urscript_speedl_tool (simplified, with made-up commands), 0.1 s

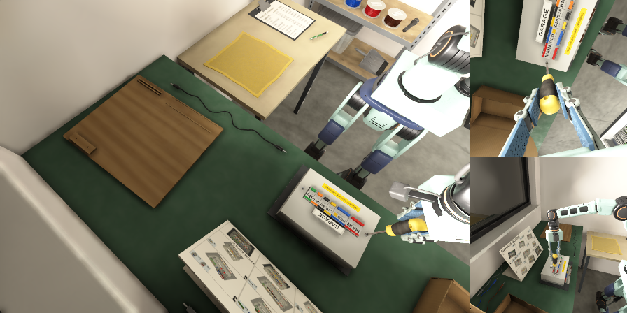R 412 491 69, 26 96 -5, 12 2 99, 32. Base. Camera 755, 5 91 42, 100 -6 0

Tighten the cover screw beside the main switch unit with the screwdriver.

speedl(in_tool([0.000, 0.017, 0.000, 0.57, 0.05, 2.07]), a=5)
rq_move(253)
set_base([0.000, 0.000, 0.00])
